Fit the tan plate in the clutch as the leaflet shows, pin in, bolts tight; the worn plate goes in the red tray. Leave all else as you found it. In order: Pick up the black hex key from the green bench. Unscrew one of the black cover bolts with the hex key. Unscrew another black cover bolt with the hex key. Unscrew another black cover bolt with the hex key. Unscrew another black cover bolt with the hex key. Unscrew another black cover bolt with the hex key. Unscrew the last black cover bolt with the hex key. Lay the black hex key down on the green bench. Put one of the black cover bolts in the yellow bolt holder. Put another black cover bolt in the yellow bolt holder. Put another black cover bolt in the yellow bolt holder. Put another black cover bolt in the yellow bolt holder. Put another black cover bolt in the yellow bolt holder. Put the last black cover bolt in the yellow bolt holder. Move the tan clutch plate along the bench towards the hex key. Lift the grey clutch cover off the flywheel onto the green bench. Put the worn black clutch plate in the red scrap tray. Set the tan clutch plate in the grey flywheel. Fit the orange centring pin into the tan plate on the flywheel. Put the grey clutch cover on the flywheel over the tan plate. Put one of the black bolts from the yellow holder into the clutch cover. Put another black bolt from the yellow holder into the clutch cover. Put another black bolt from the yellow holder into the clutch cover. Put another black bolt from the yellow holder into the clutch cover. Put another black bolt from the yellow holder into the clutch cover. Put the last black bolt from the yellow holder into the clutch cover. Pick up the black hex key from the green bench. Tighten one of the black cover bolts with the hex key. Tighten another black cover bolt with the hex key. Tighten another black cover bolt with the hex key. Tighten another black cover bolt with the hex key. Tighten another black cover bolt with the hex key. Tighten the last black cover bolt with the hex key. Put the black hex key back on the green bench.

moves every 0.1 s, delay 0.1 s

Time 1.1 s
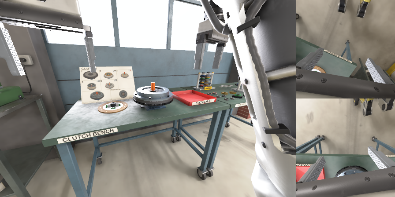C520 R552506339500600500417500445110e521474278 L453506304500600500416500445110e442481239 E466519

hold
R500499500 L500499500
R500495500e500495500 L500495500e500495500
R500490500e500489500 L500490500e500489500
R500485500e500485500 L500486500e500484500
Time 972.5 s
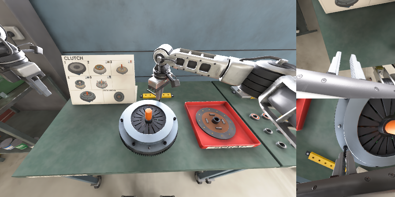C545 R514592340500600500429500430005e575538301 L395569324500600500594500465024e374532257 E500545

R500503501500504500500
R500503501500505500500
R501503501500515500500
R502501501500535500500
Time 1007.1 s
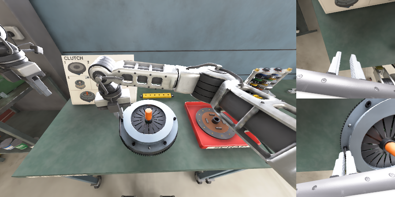C545 R471590310500600500592500539005e542541303 L395569324500600500594500465024e374532257 E500545

R503500502500442500500
R502500503500441500500
R501501503500441500500
R500500503500442500500
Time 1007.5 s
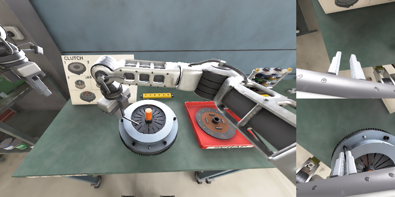C545 R472590311500600500528500596005e543539303 L395569324500600500594500465024e374532257 E500545

R500500503500442500500
R499500503500441500500
R499500503500441500500
R498500502500442500500
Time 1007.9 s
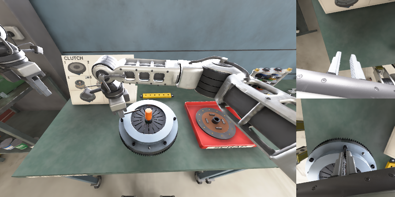C545 R472590312500600500453500588005e543537303 L395569324500600500594500465024e374532257 E500545

R497501502500442500500
R497501502500441500500
R497500501500441500500
R497500500500442500500
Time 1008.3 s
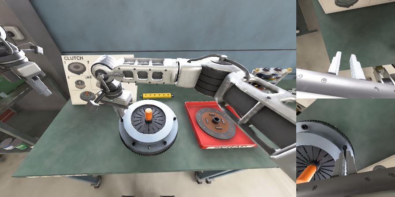C545 R470591313500600500400500508005e541536303 L395569324500600500594500465024e374532257 E500545

R497500499500442500500
R497500498500441500500
R498500498500441500500
R498500498500446500500e498503499
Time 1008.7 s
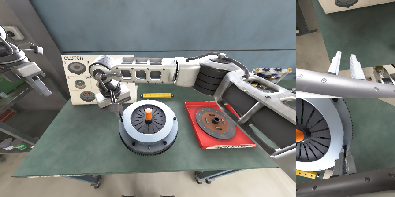C545 R469591312500600500430500428005e540535303 L395569324500600500594500465024e374532257 E500545

R499500499500466500500 Le500500500
R500501499
hold
R500499500500500500500
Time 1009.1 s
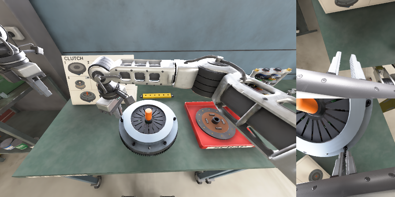C545 R469591312500600500465500406005e540536303 L395569324500600500594500465024e374532257 E500545

hold
hold
R500501500500502500500
R500503500500504500500
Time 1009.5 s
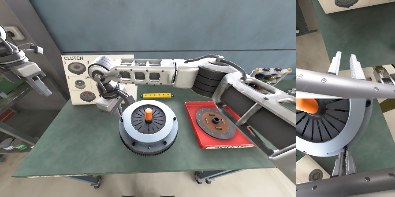C545 R469591312500600500464500407005e540537303 L395569324500600500594500465024e374532257 E500545

R500503500500505500500
R500503501500509500500
R501502502500527500500
R502501502500547500500
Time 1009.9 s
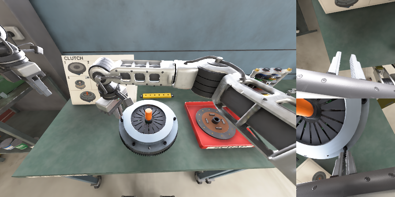C545 R469592312500600500445500417005e540537303 L395569324500600500594500465024e374532257 E500545

R503501502500556500500
R503501501500558500500
R503501501500558500500
R503501500500558500500
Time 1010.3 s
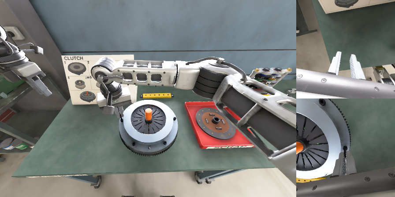C545 R470592313500600500401500488005e541538303 L395569324500600500594500465024e374532257 E500545

R503501499500558500500
R503501499500558500500
R502501498499558500500
R502500498499558500500
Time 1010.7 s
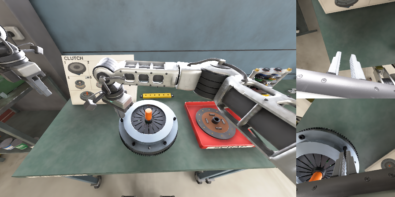C545 R471592312500600500427500568005e543539303 L395569324500600500594500465024e374532257 E500545

R501500497500558500500
R501500497500558500500
R500500497500558500500
R499500497500558500500
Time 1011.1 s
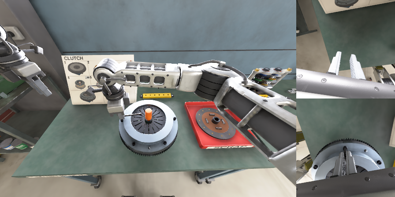C545 R472592311500600500506500600005e543540303 L395569324500600500594500465024e374532257 E500545

R498500497500558500500
R498500498500558500500
R497500498500558500500e497509498
R497500499500558501500
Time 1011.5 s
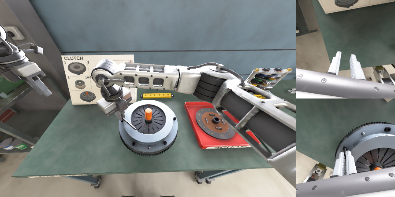C545 R471592310501600500581499559005e542543303 L395569324500600500594500465024e374532257 E500545

R497500500500558501500
R496500500500558500500
R496500501500558500500
R497500502500558500500
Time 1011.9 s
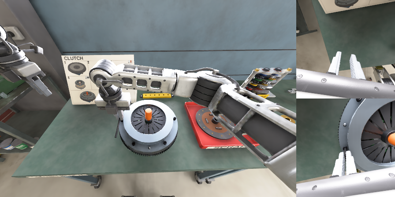C545 R470592310500600500597500476005e540546302 L395569324500600500594500465024e374532257 E500545

R497500503500558500500
R498500503500554500500
R499498502501533500500
R500495501501510500500
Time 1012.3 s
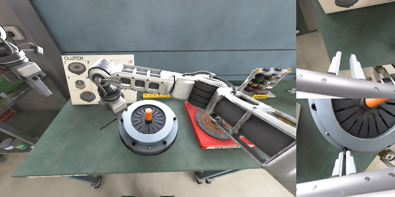C545 R469592310500600499557499418005e539547301 L395569324500600500594500465024e374532257 E500545

R500493500501499500500
R500495500500488500500
R501498498500467500500
R502500498500449500500
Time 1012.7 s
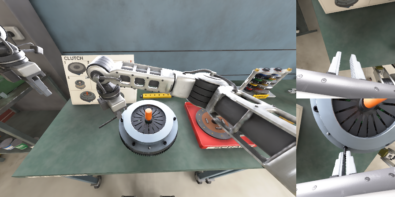C545 R469590310500600500574500433005e540545301 L395569324500600500594500465024e374532257 E500545

R503500498500443500500
R504500499500442500500
R503501500500442500500e504498501
R503501500500442500500
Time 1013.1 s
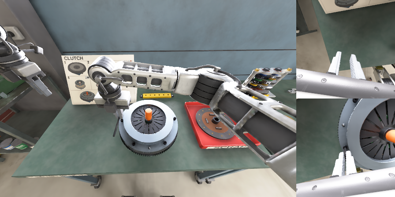C545 R470590310500600500599500514005e541543302 L395569324500600500594500465024e374532257 E500545

R503500501500441500500
R503500502500441500500
R502500502500442500500
R502500502500442500500
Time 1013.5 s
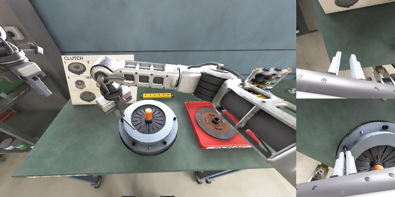C545 R471591310500600500552500585005e543541303 L395569324500600500594500465024e374532257 E500545

R501500503500442500500
R500501503500441500500
R500501503500441500500
R499500503500442500500
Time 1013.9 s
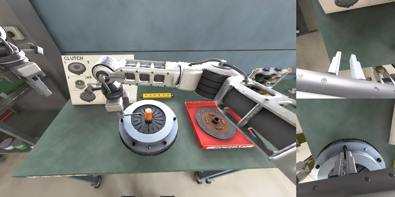C545 R472591311500600500477500597005e543539303 L395569324500600500594500465024e374532257 E500545

R498500503500442500500
R498500502500441500500
R498500502500441500500
R497500501500442500500e498502499
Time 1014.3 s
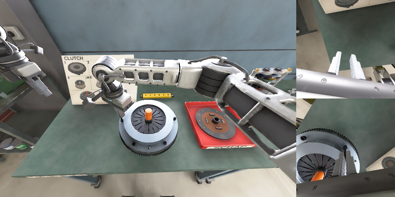C545 R471591313500600500406500534005e542537303 L395569324500600500594500465024e374532257 E500545

R497500501500442500500
R497501500500441500500
R497501499500441500500
R497500498500442500500
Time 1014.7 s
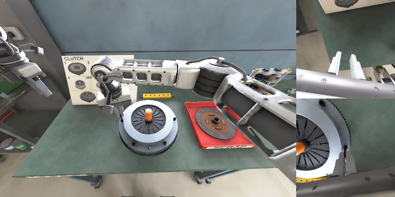C545 R470592313500600500409500459005e541538303 L395569324500600500594500465024e374532257 E500545

R497500498500442500500
R498500498501451500500
R499500499501473500500
R500500500500492500500
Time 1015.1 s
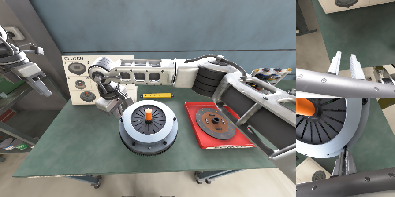C545 R469592312500600501464501407005e540536303 L395569324500600500594500465024e374532257 E500545

hold
hold
hold
R500502500500502500500
R500503500500504500500
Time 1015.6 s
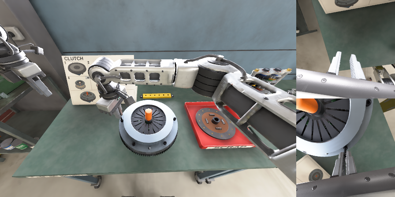C545 R469592312500600500465500406005e540536303 L395569324500600500594500465024e374532257 E500545

R500503500500505500500
R501502501500514500500
R502501501500534500500
R502501502500551500500
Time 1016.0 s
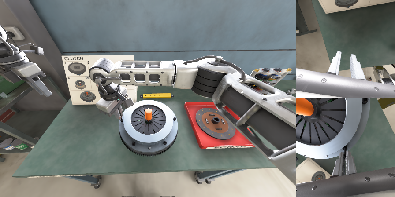C545 R469593312500600500448500415005e540537303 L395569324500600500594500465024e374532257 E500545

R503501502500557500500
R503501501500558500500
R503501500500558500500e503507500
R503500500500558500500
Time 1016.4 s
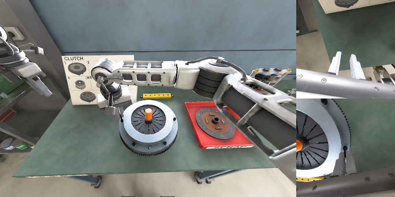C545 R470593313500600501401500483005e542538303 L395569324500600500594500465024e374532257 E500545

R503500499499558500500
R503500498499558500500
R502500498500557500500
R502500497500557500500
